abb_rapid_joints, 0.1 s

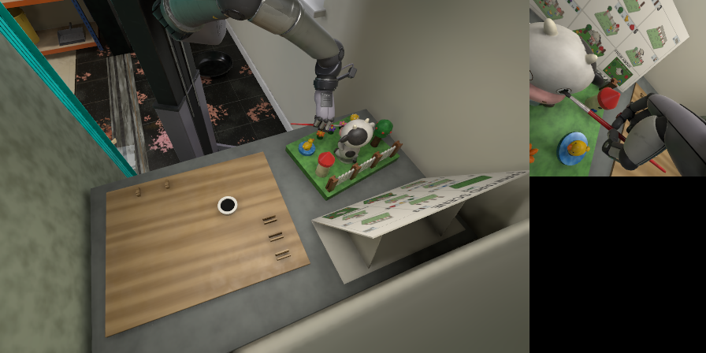R joints 126 35 29 104 90 71 -51, 483 -244 155, -11 9 -99, 25 -96 -11, 0, tips 15 30 90, 16 44 92, 5 38 54, -8 36 48. Torso joints 826. Base. Camera 411 -794 702, -9 53 -84, 98 19 1
MoveAbsJ [126.2,34.9,29.1,103.6,90.3,71.4,-50.6], vmax, fine, tool0;
g_MoveTo 0.0;
Set_thumb [15.1,29.9,90.2];
Set_index [16.3,43.9,91.7];
Set_middle [5.4,37.7,54.2];
Set_ring [-8.2,35.9,47.8];
Set_torso [825.9];
Set_base [0.0,0.0,0.0];

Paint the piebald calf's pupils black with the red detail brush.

MoveAbsJ [126.2,34.3,29.6,104.1,90.7,71.7,-49.7], vmax, fine, tool0;
Set_thumb [15.9,33.8,88.3];
Set_index [16.7,39.7,89.1];
Set_middle [5.5,37.7,54.1];
Set_ring [-8.2,35.9,47.7];
Set_base [0.2,0.1,0.0];
